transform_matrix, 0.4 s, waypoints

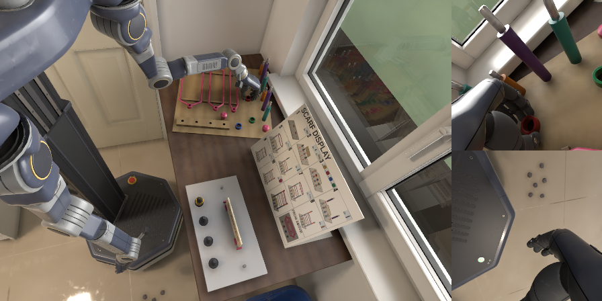R 66 -224 464, -81 12 -58, 50 -38 -78, 96, tips 15 -12 123, 21 106 124, 4 106 125, -13 107 122, -28 104 102. L 451 536 764, -1 0 -100, -95 -31 1, 24, tips 15 -27 125, 21 -65 126, 4 -65 126, -12 -65 122, -27 -67 109. Base. Camera 425 -333 1656, -1 53 -85, 97 22 12
right matrix: 0.311 0.501 -0.807 0.066 0.917 -0.382 0.116 -0.224 -0.250 -0.776 -0.579 0.464; gripper: 0.096; thumb: 0.015 -0.012 0.123; index: 0.021 0.106 0.124; middle: 0.004 0.106 0.125; ring: -0.013 0.107 0.122; little: -0.028 0.104 0.102
left matrix: 0.307 -0.952 -0.008 0.451 -0.952 -0.307 0.000 0.536 -0.003 0.007 -1.000 0.764; gripper: 0.024; thumb: 0.015 -0.027 0.125; index: 0.021 -0.065 0.126; middle: 0.004 -0.065 0.126; ring: -0.012 -0.065 0.122; little: -0.027 -0.067 0.109
base: 0.000 0.000 0.000

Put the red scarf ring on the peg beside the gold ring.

left gripper: 0.007; thumb: 0.016 -0.038 0.122; index: 0.021 -0.060 0.124; middle: 0.004 -0.063 0.124; ring: -0.012 -0.060 0.122; little: -0.027 -0.062 0.109
